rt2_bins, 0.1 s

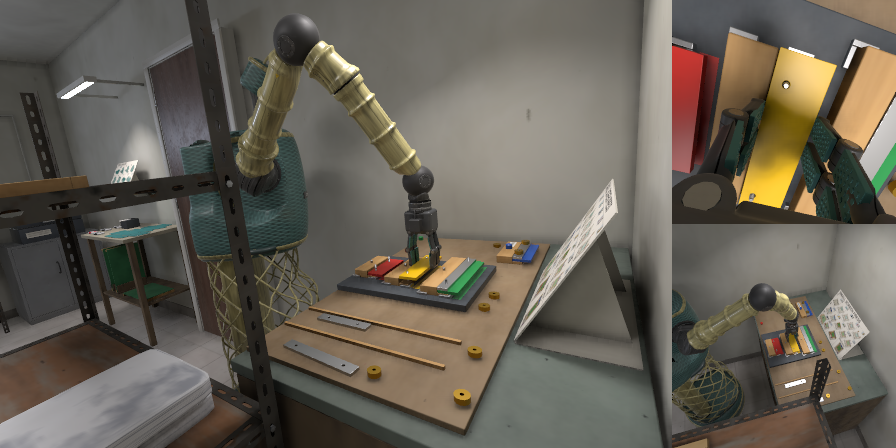R 636 -423 76, 1 0 -100, 88 -47 0, 50. Camera 563 -1425 404, -17 97 -19, 98 15 -12

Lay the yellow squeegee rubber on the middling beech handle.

0 128 128 128 128 128 128 107
